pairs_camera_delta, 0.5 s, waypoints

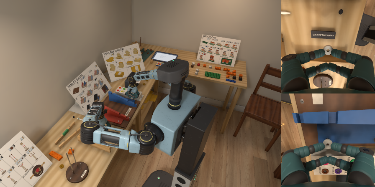R -72 36 1790, -2 77 63, -94 -23 26, 11, tips 19 -14 108, 19 13 108, -19 5 108, -19 -6 108. L -271 256 1416, -1 77 63, 94 23 -26, 11, tips 19 13 109, 19 -14 108, -19 -5 108, -19 5 108. Base. Camera 1212, 1 -77 -64

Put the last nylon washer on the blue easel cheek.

R: position x=+0 y=+5 z=+4 rotation rx=-0.1 ry=-0.3 rz=+0.3 grip=-11 thumb thumb_x=+0 thumb_y=+5 thumb_z=-3 index index_x=+0 index_y=-9 index_z=-6 middle middle_x=+0 middle_y=-8 middle_z=-6 ring ring_x=+0 ring_y=+9 ring_z=-6 | L: position x=+0 y=+0 z=+0 grip=-11 thumb thumb_x=+0 thumb_y=-6 thumb_z=-4 index index_x=+0 index_y=+9 index_z=-6 middle middle_x=+0 middle_y=+7 middle_z=-6 ring ring_x=+0 ring_y=-7 ring_z=-6 | base forward=+0 left=+0 turn_left=+0.0
